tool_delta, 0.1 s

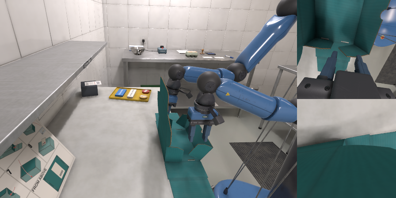R 99 449 761, -15 99 -2, -8 1 100, 0. L 203 417 545, 0 100 0, 100 0 7, 45. Base. Camera 1387, 1 43 90, 100 -3 0

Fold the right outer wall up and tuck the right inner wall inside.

R500500509500500500501 L500499506500500500500 B500500500
